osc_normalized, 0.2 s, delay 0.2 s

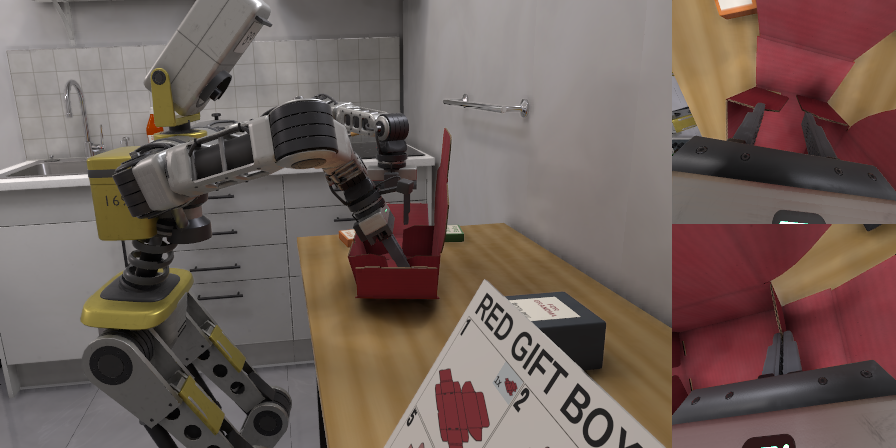R 469 -76 69, 48 -5 -87, -11 -99 0, 2. L 464 143 101, -1 -1 -100, 100 -10 -1, 53. Base. Camera 383 -1099 428, -4 96 -26, 100 3 -4

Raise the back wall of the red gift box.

[0.000, 0.000, 0.000, 0.000, 0.000, 0.000, 1.00, 0.009, 0.002, -0.005, 0.000, 0.000, 0.000, 0.04, 0.000, 0.000, 0.000]
